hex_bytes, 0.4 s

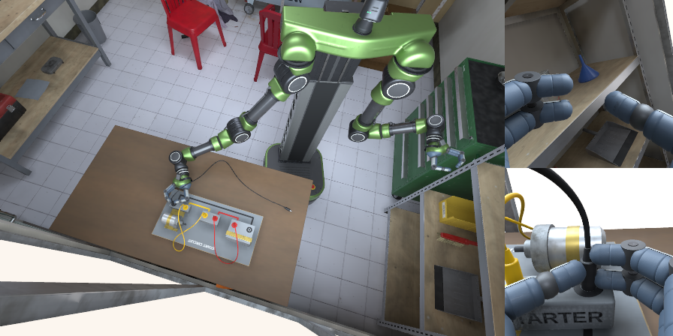R -332 1168 351, -30 0 -95, -95 -7 30, 4, tips 0 -11 126, 12 9 130, -12 11 131. L 933 971 465, 34 -12 -93, -82 45 -36, 24, tips 0 21 129, 12 -20 131, -12 -20 131. Base. Camera 2095, 4 91 42, 100 -4 0

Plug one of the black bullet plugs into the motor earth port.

8098047FC7FF7FC7ECFFF8008008008008008008008008008017FD7FC800800800CFD800800800800800800800800800800800800
